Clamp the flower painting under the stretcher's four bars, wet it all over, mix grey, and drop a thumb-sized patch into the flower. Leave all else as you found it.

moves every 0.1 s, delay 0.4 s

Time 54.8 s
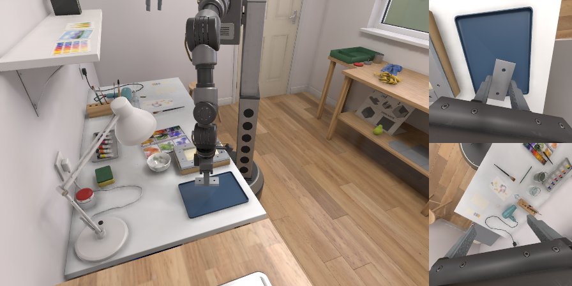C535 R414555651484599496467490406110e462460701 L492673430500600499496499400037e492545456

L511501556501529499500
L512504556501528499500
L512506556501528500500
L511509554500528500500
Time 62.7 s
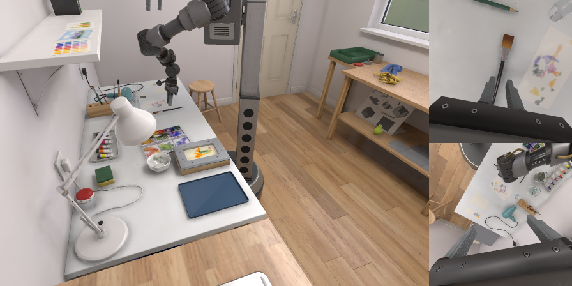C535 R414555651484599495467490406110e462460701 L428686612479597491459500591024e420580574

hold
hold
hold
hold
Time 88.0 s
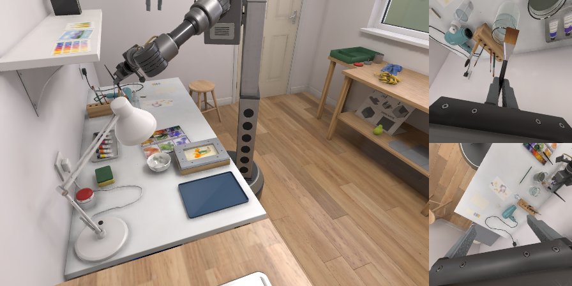C535 R415555651484599495467490406110e462460701 L370630570431565531464506407009e440575488

L547508462501494493500
L547509462501494493500
L547511462501494493500
L546511463501494493500
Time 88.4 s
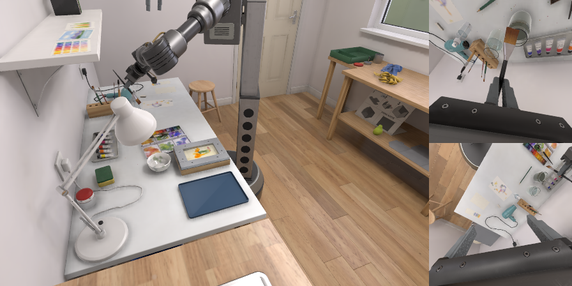C535 R414555651485599495467490406110e462460701 L388631555435571526473511404009e451568476

L546513463500494494500
L546513464500494494500
L545514464500493494500
L545514463501493494500
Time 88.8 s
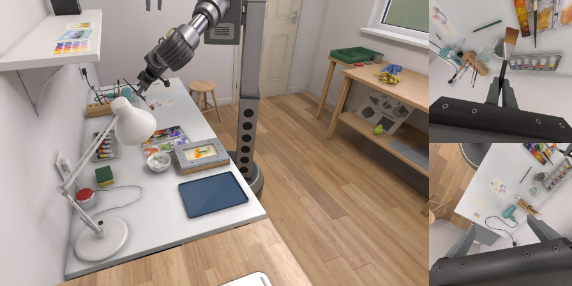C535 R414555651485599495467490406110e462460701 L409635538441577522483514402009e470559463

L545515464501493494500
L545516464500493494500
L545517464500493494500
L545517464500493495500
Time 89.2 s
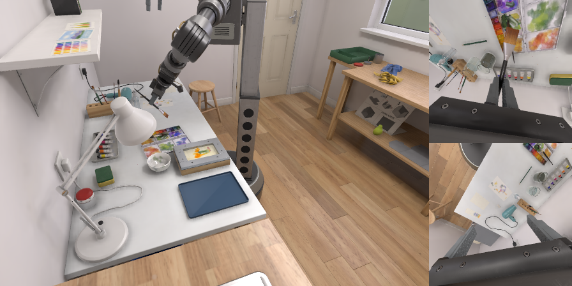C535 R415555651484599495467490406110e462460701 L425639525445582517492515401009e481552459

L544518464500493495500
L544519464499493495500
L544520464499493494500
L544521465499493494500
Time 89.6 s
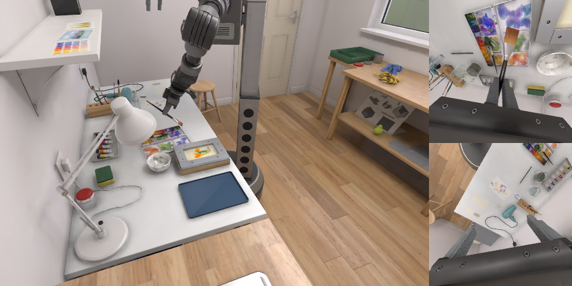C535 R415555651484599495467490406110e462460701 L442646511450586513503516401009e489542456

L544522465499493494500
L541522468499493495500
L534518474499494496500
L524514481500495497500
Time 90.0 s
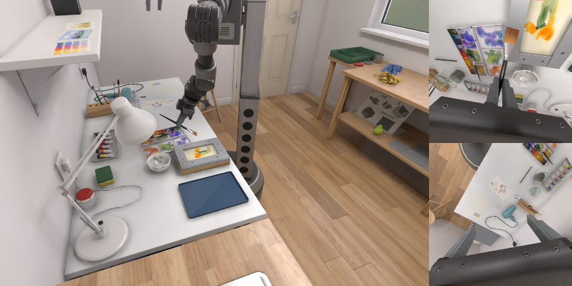C535 R415555651484599495467490406110e462460701 L460653497456589508513515402009e492538456

L513507490
hold
hold
hold
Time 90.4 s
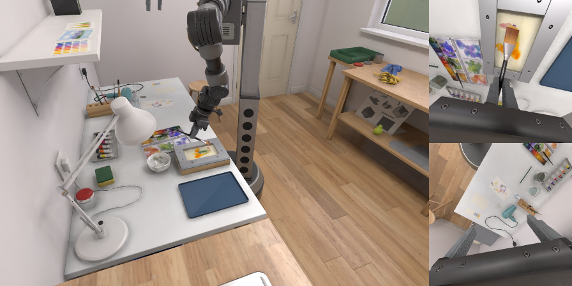C535 R415555651484599495467490406110e462460701 L475661485461592503522513403009e493541456

hold
hold
hold
L503510502
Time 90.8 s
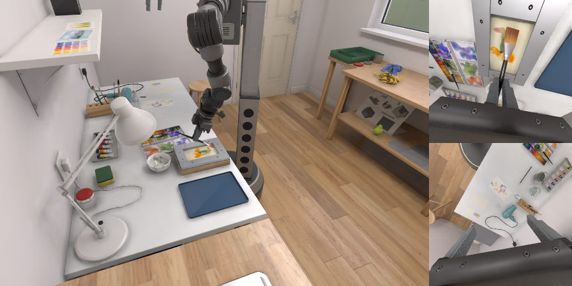C535 R414555651484599495467490406110e462460701 L477662483462592503524513404009e493542456

L507519504
L508522504
L504516502
L492509497
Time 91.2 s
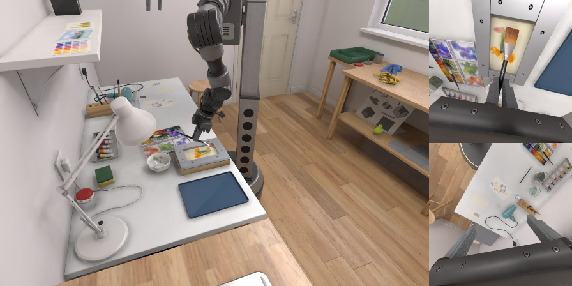C535 R415555651484599496467490406110e462460701 L477662483462592503524513404009e493542456

L479503493
L470500490
L468499489
L468499488
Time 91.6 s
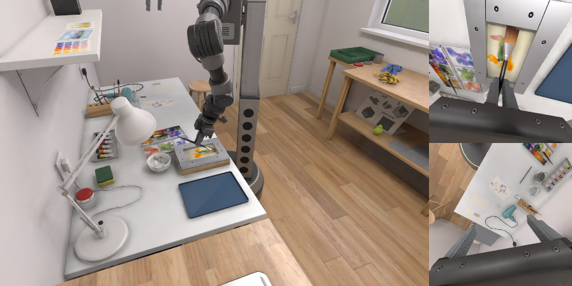C535 R415555651484599496467490406110e462460701 L479670484462592503524513404009e493550457

L468499488
L467500488
L469498490499500501500
L477493492496499508500
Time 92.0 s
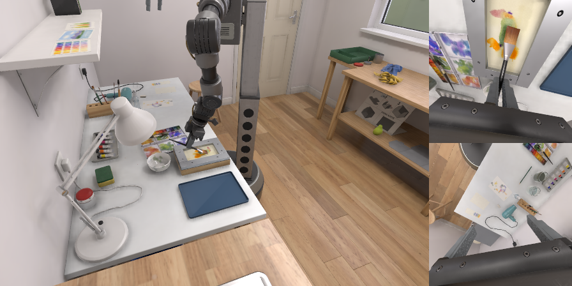C535 R414555651484599495467490406110e462460701 L467670480461592503524513404009e491547456

L487487496492498515500
L498485500490498521500
L503484502490497522500e501529504
L504489500493498515500
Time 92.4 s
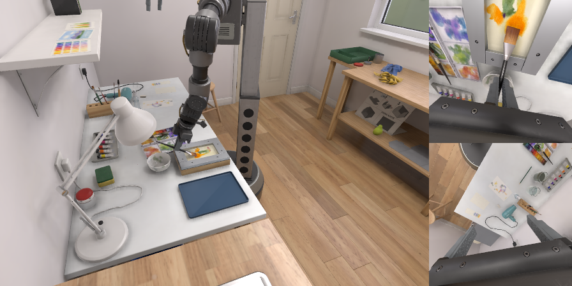C535 R415555651484599496467490406110e462460701 L455670476460592502524513404009e490546456

L501494499
L502494499500499498500
L507491501503500492500
L520494503504501489500
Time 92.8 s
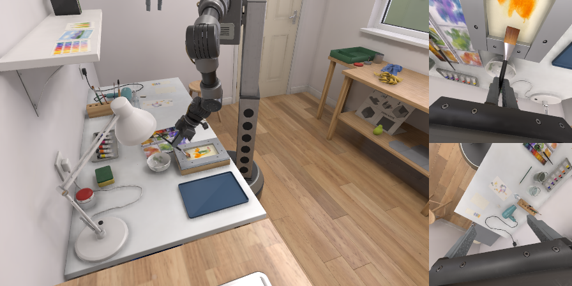C535 R415555651484599495467490406110e462460701 L454664476439579491524508403009e491551457

L535502506506502488500
L544509508506502488500
L544511507506501489500
L542511507506501490500
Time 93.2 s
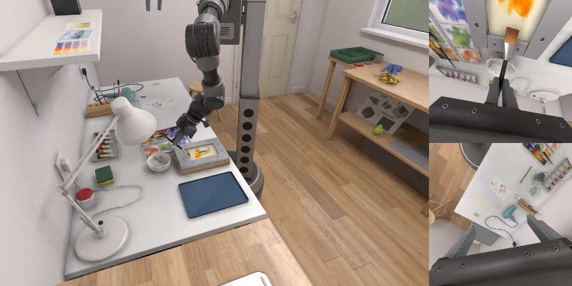C535 R414555651485599496467491406110e462460701 L455662475442581491525507403009e491550457

L537511506505501491500
L526513505503501493500
L513514503
L495510498
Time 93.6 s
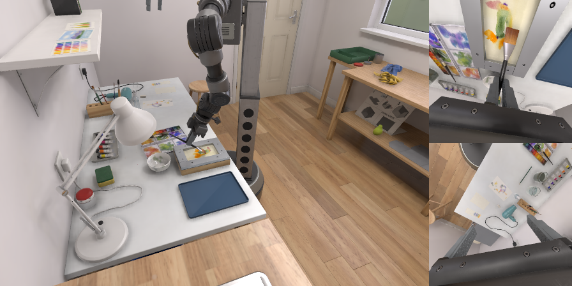C535 R415555651484599495467490406110e462460701 L471665478455589499525511404009e492546456

L480503493
L470500489
L467499489
L468500489
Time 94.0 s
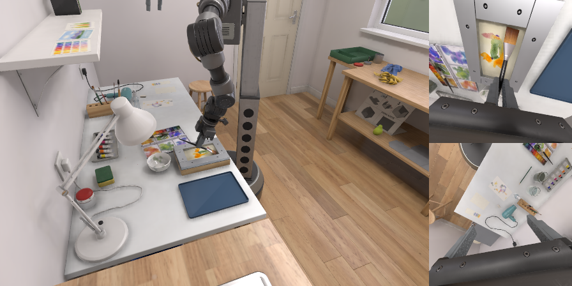C535 R415555651484599495467490406110e462460701 L480670480462592502524513404009e493548456

L468499489
L468499489
L469498489500500501500
L477494492497500508500
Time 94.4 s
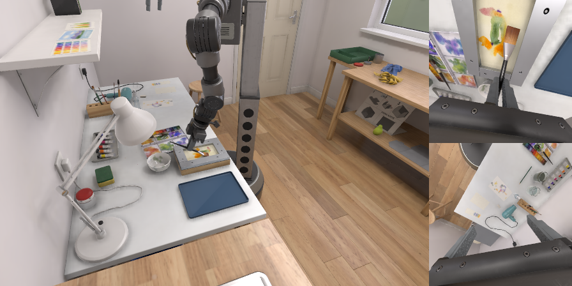C535 R414555651484599496467490406110e462460701 L469670476462592502524513404009e492546456

L487488496493498515500
L498484500490497521500
L503483501489497522500
L504489500492498515500
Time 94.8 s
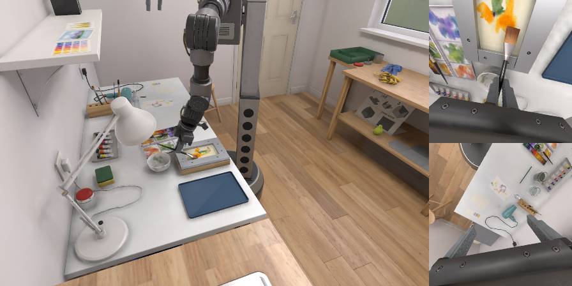C535 R414555651484599496467490406110e462460701 L456670471460592502524513404009e490545456

L501494500
L498491501500502498500
L498486504502507493500
L498487509501517493500
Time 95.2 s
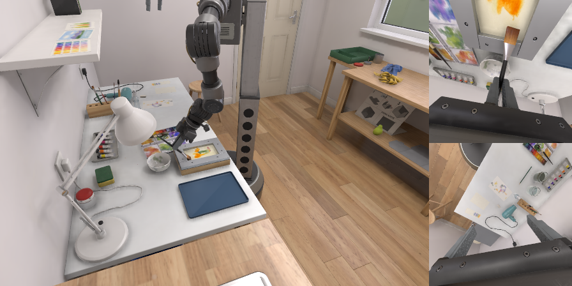C535 R415555651484599495467490406110e462460701 L455664471439578490524507403009e491550457

L498495515500527494500
L499500519500533496500
L499502518500532496500
L501502511500521498500
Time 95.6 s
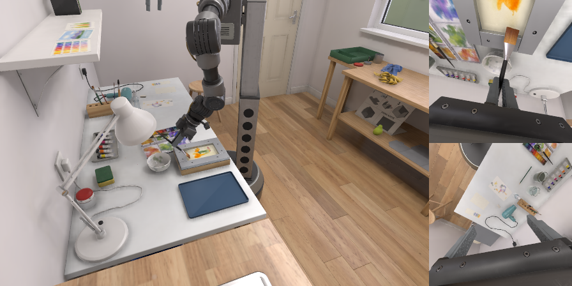C535 R414555651484599496467491406110e462460701 L454660472440580493519506402009e492548456

hold
hold
L500499501
hold
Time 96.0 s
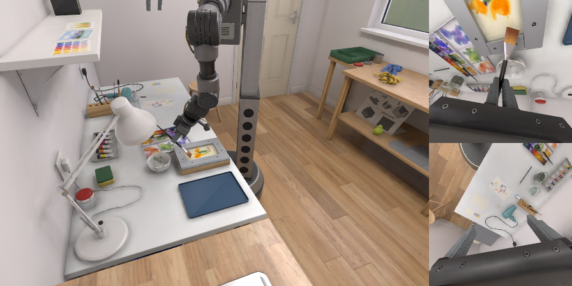C535 R415555651484599496467490406110e462460701 L454660478447583516478505402009e492541456

L501500504500507499500
L503502511500519498500
L505502516499529497500
L508502518499533496500
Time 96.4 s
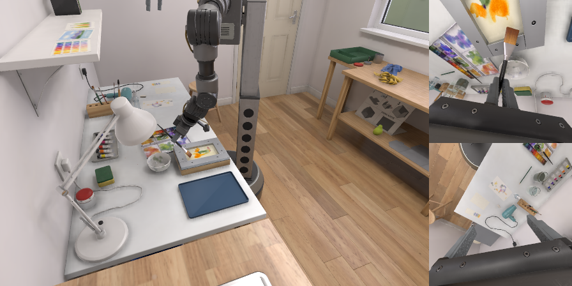C535 R415555651484599495467490406110e462460701 L454660479448583518475506403009e492541456

L511502516499534496500
L513502515500534496500
L515502514500534496500
L516502513500534496500
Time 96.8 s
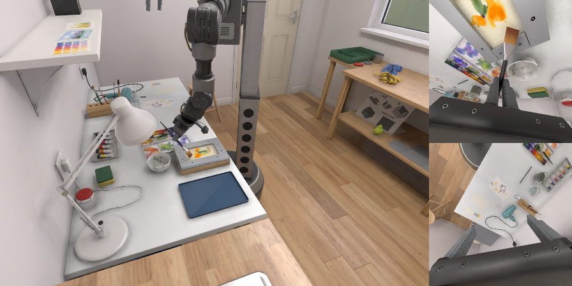C535 R414555651484599496467490406110e462460701 L455661484457585531450506414009e492540456

L517504510499532497500
L517507507499529497500
L514511503499521498500
L508514500500511498500
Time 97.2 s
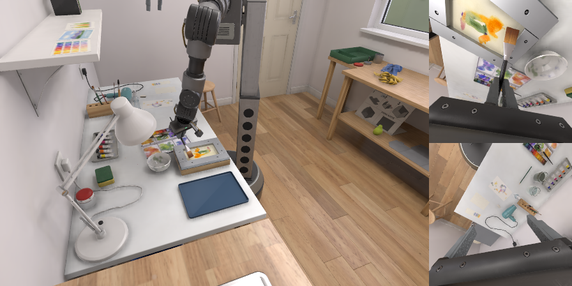C535 R415555651484599495467490406110e462460701 L461662489479587545417509445009e491539456

L501512503
L496507513
L492501522
L491499527
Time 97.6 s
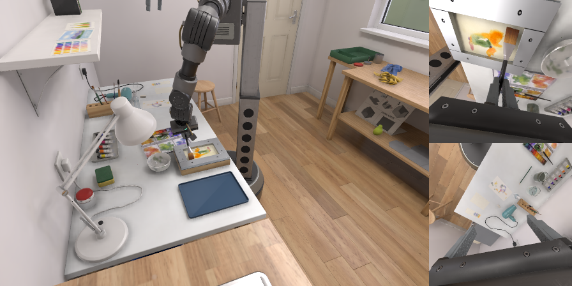C535 R414555651484599495467490406110e462460701 L467665491498587549403511476009e489543456

L491498526501499501500
L492497523503499502500
L494494516508498505500
L497491509514497508500
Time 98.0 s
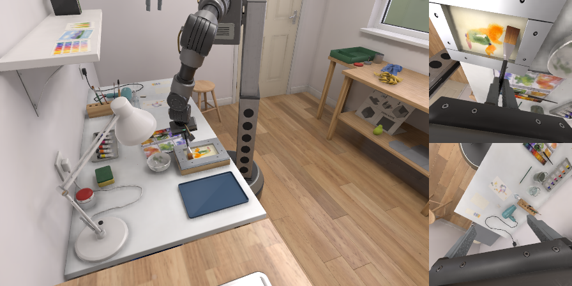C535 R414555651484599496467490406110e462460701 L465668497499587549403512478009e487547457

L501486501511497507500
L503481497502497503500
L508479495494497501500
L516480492491496501500
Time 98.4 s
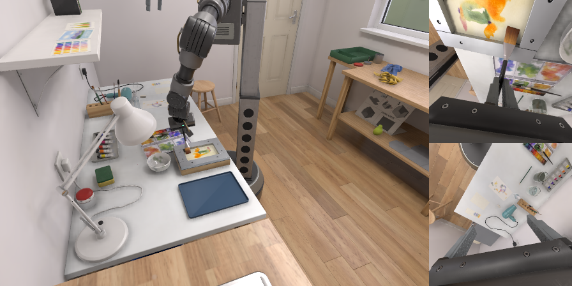C535 R414555651484599495467490406110e462460701 L462666505495584554403509477009e487548457

L520484490491495502500
L517488491493495502500e510481499
L512493494496497502500
L504497497
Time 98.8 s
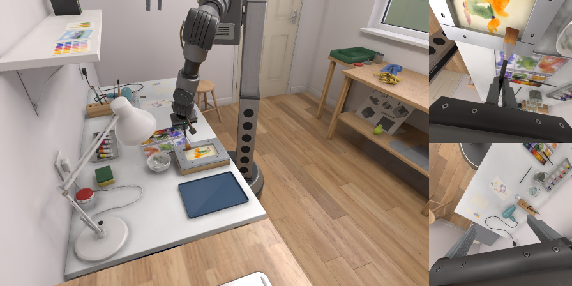C535 R414555651484599496467491406110e462460701 L464659504489582555404505473009e489542456

L502499498
hold
hold
hold
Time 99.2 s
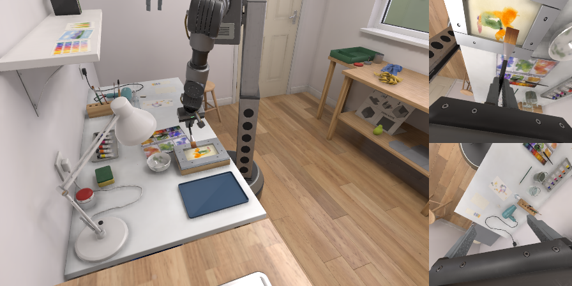C535 R415555651484599495467490406110e462460701 L470655501483586548405500467009e493534456

hold
hold
hold
hold
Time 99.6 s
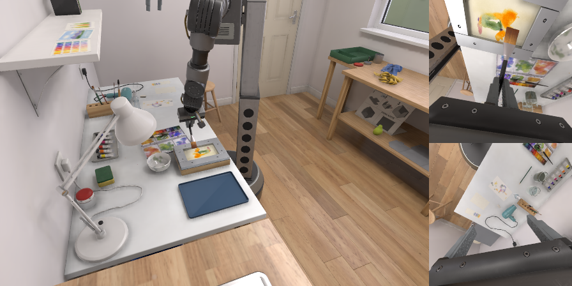C535 R414555651484599495467490406110e462460701 L470655500483586548405500467009e493533456

L494499516496504503500
L488498532493509506500
L483500546490514508500
L481503551489516508500
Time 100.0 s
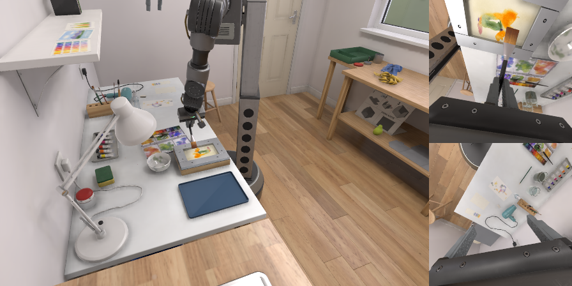C535 R415555651484599496467490406110e462460701 L470655500483586548405500467009e493533456

L480507554489517508500
L480510553489517508500
L480513552489517507500
L480514552488517507500
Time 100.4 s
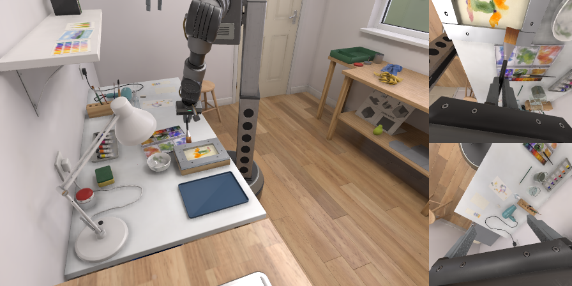C535 R415555651484599496467490406110e462460701 L465655513482589541402489481009e492537456

L480515552488518506500e458561528
L481516553488518506500e449559538
L480517552488518505500e441556549
L481517551487517505500e436551560
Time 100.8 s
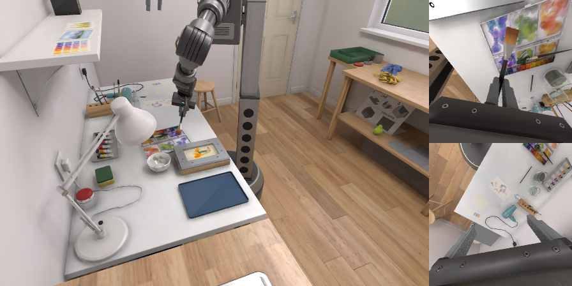C535 R415555651484599496467490406110e462460701 L457659534481593532403478506009e483555459

L480517551487518504500
L480518551487518504500
L480518550487518503500
L481518551487518502500e441511596
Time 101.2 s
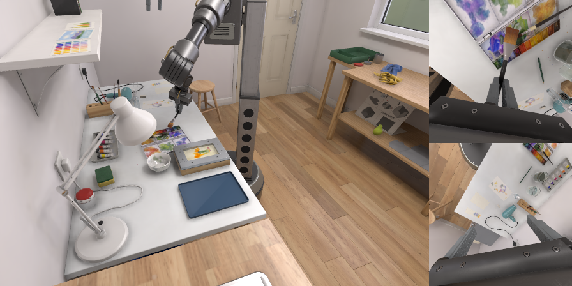C535 R414555651484599496467490406110e462460701 L450666555480596522409474533009e465578473

L482518551487518502500e443495600
L481518550487518501500e451483600
L482517549487518500500e466480595
L481515550487518500500e482485587
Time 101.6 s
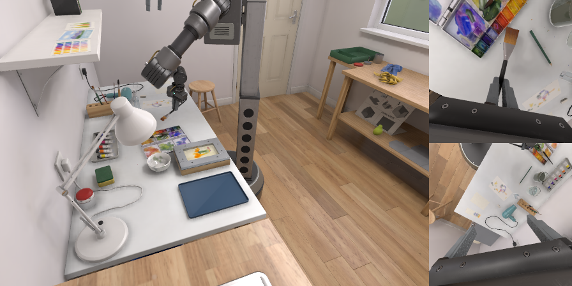C535 R414555651484599496467491406110e462460701 L442672575479597511423476559009e440593503

L481515551488518500500
L483516548489517500500
L488521535492512500500
L494525518496507500500
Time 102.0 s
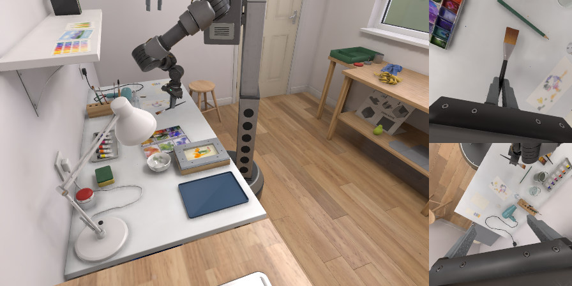C535 R414555651484599496467490406110e462460701 L435680595478598499441487579009e422589542

L498524506e511514506
L500518500500501500500e508512499
L500509499
L500503499
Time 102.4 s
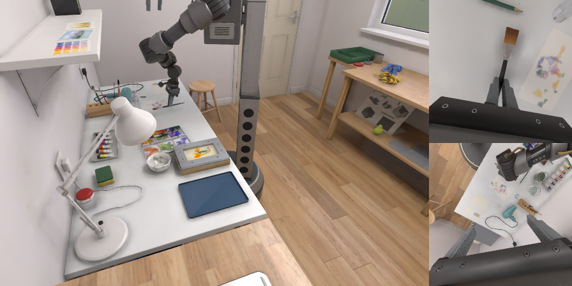C535 R415555652484599495467490406110e462460701 L428687612478597490458500591009e423588568

hold
hold
hold
L500500499500500500519
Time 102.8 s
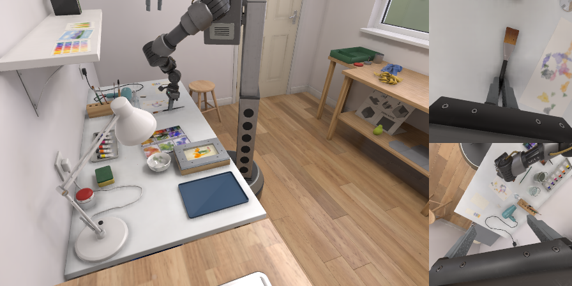C535 R414555651484599496467491406110e462460701 L428693612478597490459500591009e426592570

hold
hold
hold
hold
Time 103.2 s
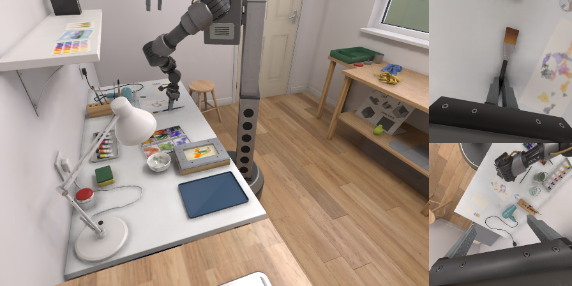C535 R414555652484599495467490406110e462460701 L428693612478597490459500591009e426592570

hold
hold
hold
L501492500
